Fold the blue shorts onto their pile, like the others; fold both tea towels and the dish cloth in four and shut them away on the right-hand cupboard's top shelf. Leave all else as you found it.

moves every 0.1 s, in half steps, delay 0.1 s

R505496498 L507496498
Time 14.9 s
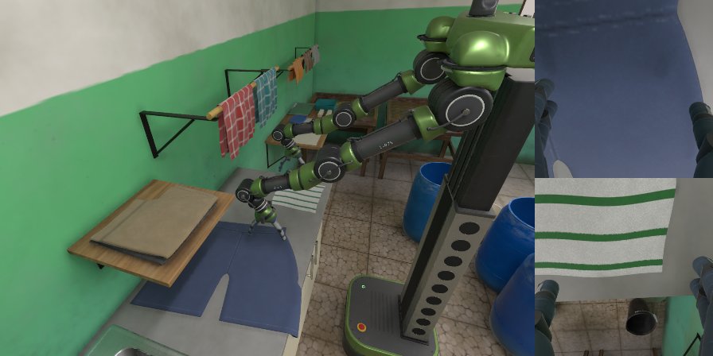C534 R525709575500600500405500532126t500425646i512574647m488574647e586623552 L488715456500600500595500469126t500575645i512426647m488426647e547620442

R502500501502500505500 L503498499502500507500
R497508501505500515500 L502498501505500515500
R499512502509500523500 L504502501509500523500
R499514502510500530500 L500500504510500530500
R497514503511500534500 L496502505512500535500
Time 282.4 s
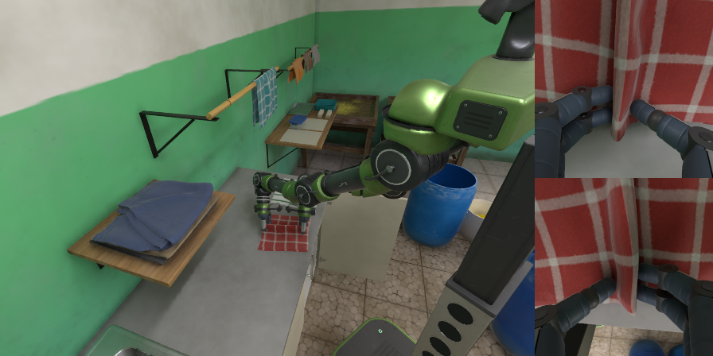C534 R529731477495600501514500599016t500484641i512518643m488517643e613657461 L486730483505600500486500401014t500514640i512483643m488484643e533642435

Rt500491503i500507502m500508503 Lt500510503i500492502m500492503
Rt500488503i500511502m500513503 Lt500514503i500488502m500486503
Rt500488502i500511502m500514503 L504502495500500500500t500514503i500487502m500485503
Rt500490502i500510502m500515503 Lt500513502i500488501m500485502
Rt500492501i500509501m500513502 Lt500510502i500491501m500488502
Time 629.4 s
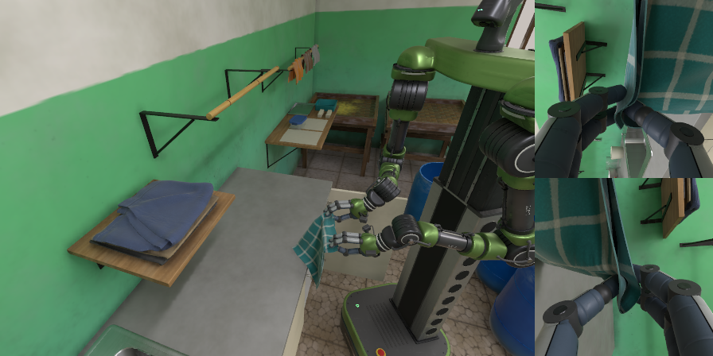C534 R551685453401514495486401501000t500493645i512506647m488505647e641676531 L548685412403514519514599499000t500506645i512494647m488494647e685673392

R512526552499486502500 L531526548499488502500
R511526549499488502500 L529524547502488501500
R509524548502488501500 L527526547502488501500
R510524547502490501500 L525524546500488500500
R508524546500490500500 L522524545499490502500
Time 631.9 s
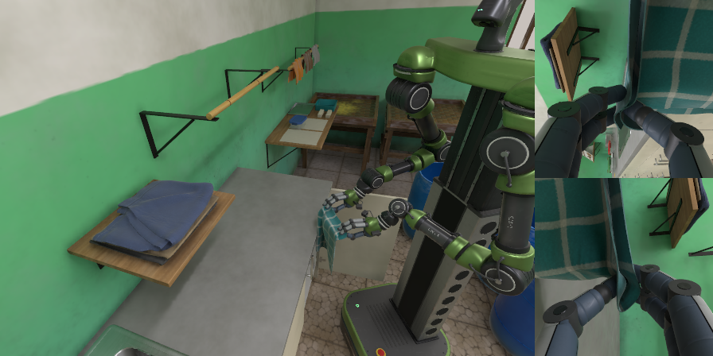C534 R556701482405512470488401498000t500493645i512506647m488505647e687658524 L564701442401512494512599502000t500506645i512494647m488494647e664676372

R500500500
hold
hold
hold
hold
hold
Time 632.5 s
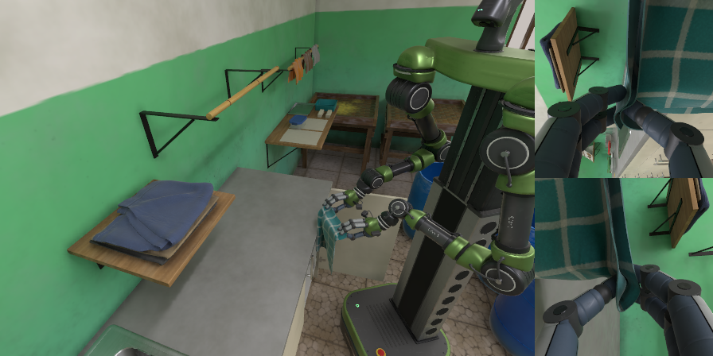C534 R556701482405512470488401498000t500493645i512506647m488505647e687658524 L564701442401512494512599502000t500506645i512494647m488494647e664676372

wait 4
B500500493
B499500479
B498500464
B497500452
B496500441
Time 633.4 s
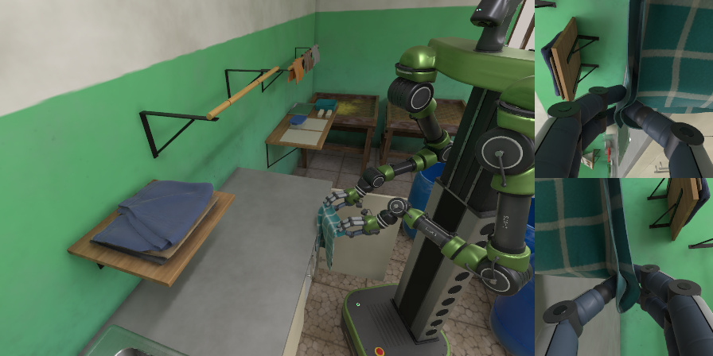C534 R558701487404512476488401499000t500493645i512506647m488505647e691658523 L564701447401512500512599502000t500506645i512494647m488494647e659676372

B495500433
B495501428
B496501427
B496500429
B496500433
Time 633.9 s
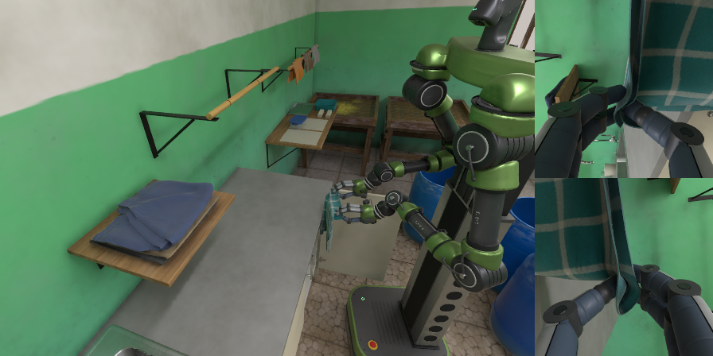C534 R572701511401512500488401502000t500493645i512506647m488505647e709658512 L567701471404512524512599499000t500506645i512494647m488494647e641676374

B496500441
B497500451
B498500464
B499501478
hold
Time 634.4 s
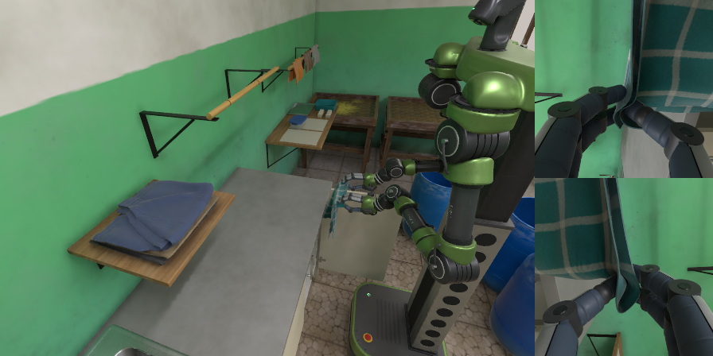C534 R587701527403512519489401504000t500493645i512506647m488505647e722658501 L574701488410512542512599496000t500506645i512494647m488494647e627676380

hold
hold
hold
hold
hold
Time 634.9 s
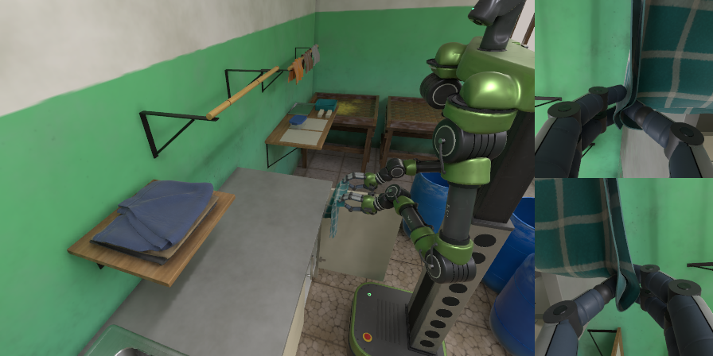C534 R588701528403512522489401504000t500493645i512506647m488505647e723658500 L575701490411512544512599496000t500506645i512494647m488494647e626676380

hold
hold
hold
hold
hold
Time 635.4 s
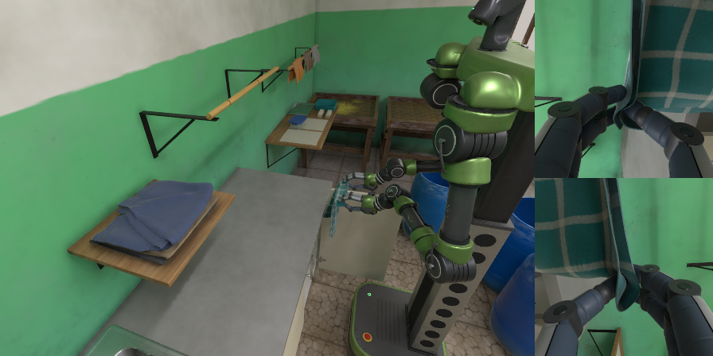C534 R588701528403512522489401504000t500493645i512506647m488505647e723658500 L575701490411512544512599496000t500506645i512494647m488494647e626676380

hold
hold
hold
hold
hold
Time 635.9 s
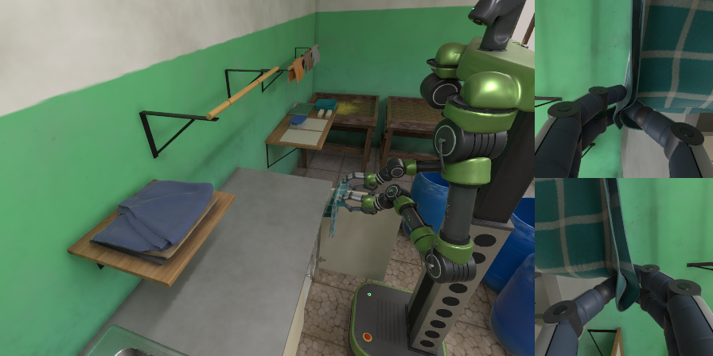C534 R588701528403512522489401504000t500493645i512506647m488505647e723658500 L575701490411512544512599496000t500506645i512494647m488494647e626676380

R500502500 L500502500
R500508500e500508500 L500508500e500508500
R500516500e500518500 L500516500e500518500
R500524500e500526500 L500524500e500526500
R500532500e500534500 L500532500e500534500
R500538500e500540500 L501540498e500540500
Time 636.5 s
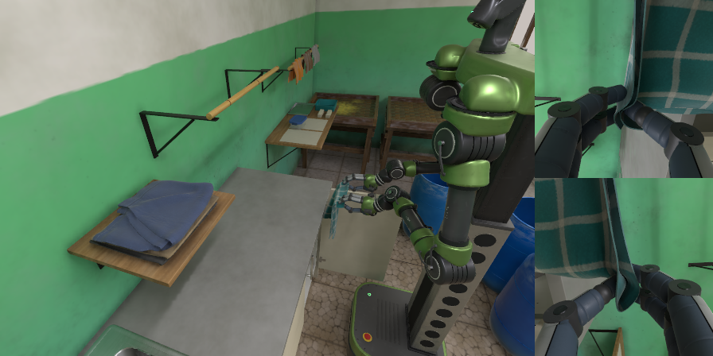C534 R588703528403512522489401504000t500493645i512506647m488505647e722660500 L575703490411512544512599496000t500506645i512494647m488494647e626679380

R500546500e500546500 L501548498e501546498
R500554500e500550500 L501554498e501548498
R500562500e498552499 L500560500e500550500
R500560500e498552499 L500558500e500550500
R500552500e500550500 L498552499e500550500
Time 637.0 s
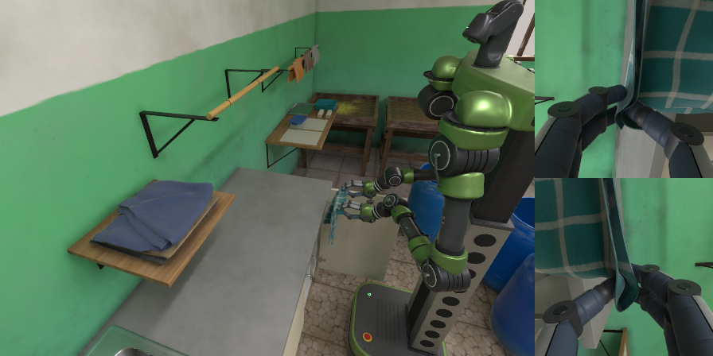C534 R588714528403512522489401504000t500493645i512506647m488505647e722670500 L575714490411512544512599496000t500506645i512494647m488494647e626688380

R500548500e502550501 L498548499e500550500
R501550498e500550500 L500550500e500550500
R503550499e501550498 L501550498e500550500
R502550501e501550498 L501550498e500550500
R500550500e501550498 L501550498e500550500
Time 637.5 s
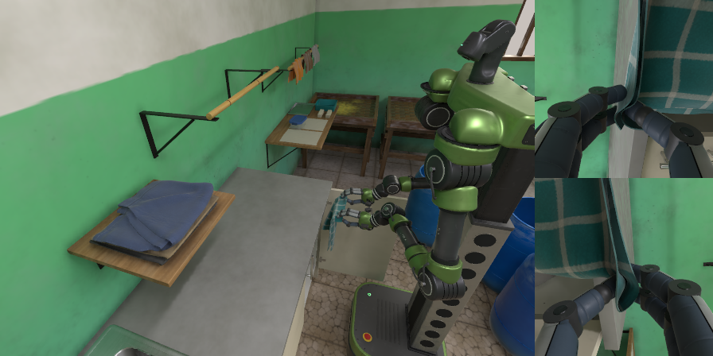C534 R588726528403512522489401504000t500493645i512506647m488505647e722681500 L575726490411512544512599496000t500506645i512494647m488494647e626699380

R500548500e500550500 L500550500e500550500
R500550500e500550500 L500552500e500550500
R500550500e500550500 L500550500e500550500
R500550500e500550500 L500548500e500550500
R500548500e500550500 L500548500e500550500
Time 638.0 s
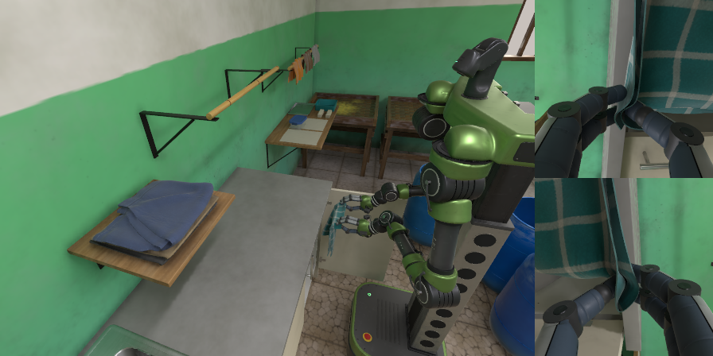C534 R588737528403512522489401504000t500493645i512506647m488505647e722692500 L575737490411512544512599496000t500506645i512494647m488494647e626710380

R500548500e501550498 L500548500e500550500
R500548500e501550498 L499548497e501550498
R500552500e500550500 L499552497e501550498
R500552500e500550500 L501552498e500550500
R500550500e500550500 L500552500e500550500
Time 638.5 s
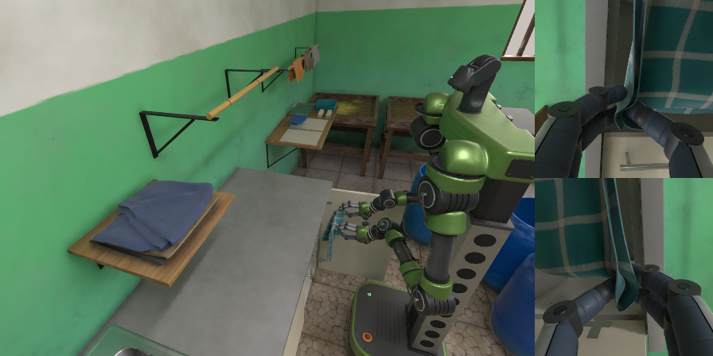C534 R588748528403512522489401504000t500493645i512506647m488505647e722703500 L575748490411512544512599496000t500506645i512494647m488494647e626721380

R500548500e501550498 L500548500e500550500
R502548501e501550498 L500548500e500550500
R503548499e503550499 L500548500e500550500
R501548498e502550501 L500548500e500552500
R500550500e500552500 L500550500e500552500
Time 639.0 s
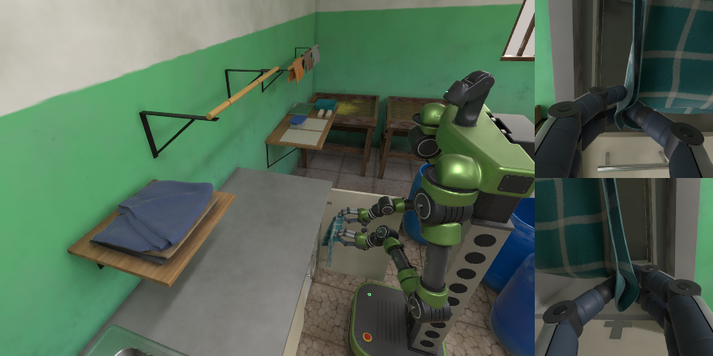C534 R588759528403512522489401504000t500493645i512506647m488505647e722714500 L575759490411512544512599496000t500506645i512494647m488494647e626732380

R500550500e500552500 L501550498e501552498
R500552500e500552500 L501552498e501552498
R500552500e500552500 L499552497e501552498
R500554500e500552500 L498554499e500552500
R500552500e500552500 L500552500e500552500
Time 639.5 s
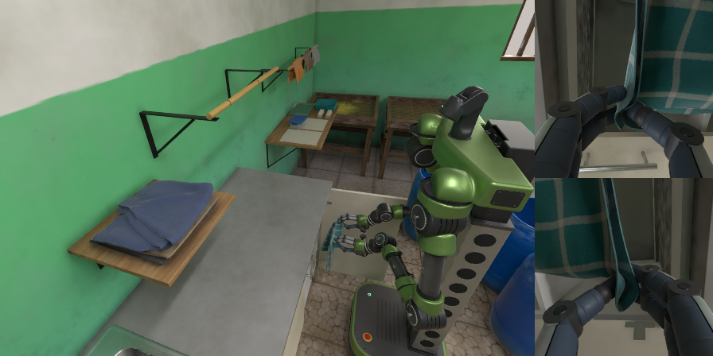C534 R588770528403512522489401504000t500493645i512506647m488505647e722726500 L575770490411512544512599496000t500506645i512494647m488494647e626744380

R500552500e501552498 L500552500e500552500
R500552500e501552498 L500552500e500552500
R500550500e501552498 L500550500e500552500
R500550500e500550500 L500550500e500552500
R500548500e500550500 L500548500e500550500
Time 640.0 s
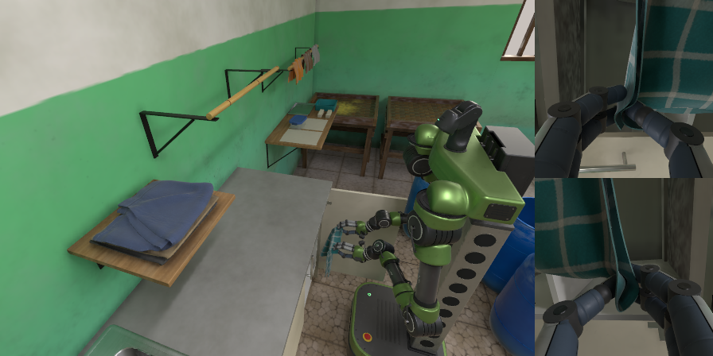C534 R588781528403512522489401504000t500493645i512506647m488505647e722737500 L575781490411512544512599496000t500506645i512494647m488494647e626755380

R502550501e500550500 L501550498e501550498
R500550500e501550498 L501550498e501550498
R500550500e500550500 L501550498e501550498
R500548500e500550500 L498548499e500550500
R500544500e503548499 L498544499e500550500
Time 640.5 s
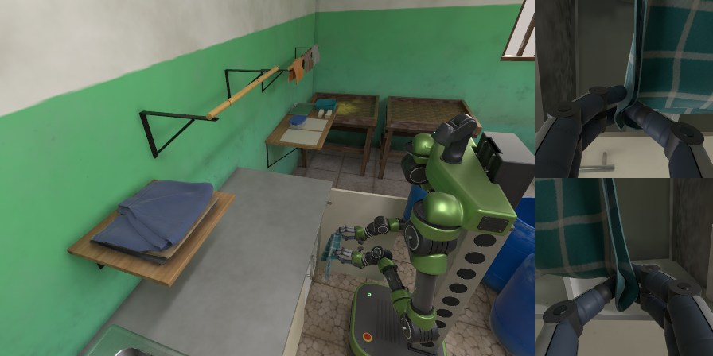C534 R588792528403512522489401504000t500493645i512506647m488505647e722748500 L575792490411512544512599496000t500506645i512494647m488494647e626766380

R500536500e503546499 L500536500e500550500
R500528500e503536499 L500528500e500540500
R502520501e503524499 L500520500e500526500
R503512499e500512500 L500512500e500514500
hold
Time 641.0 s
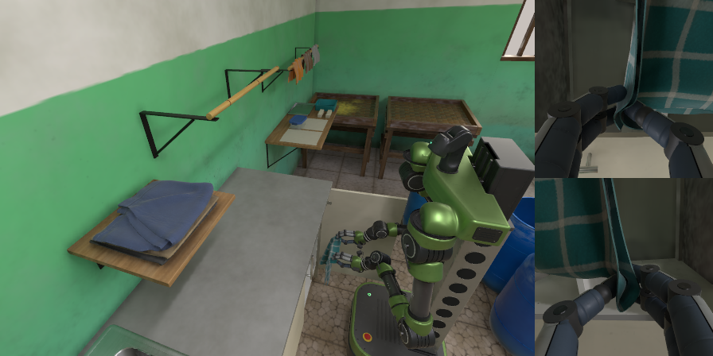C534 R588800528403512522489401504000t500493645i512506647m488505647e723757500 L575800490411512544512599496000t500506645i512494647m488494647e626776380

R500502500
hold
hold
hold
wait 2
R492500503 L490500503
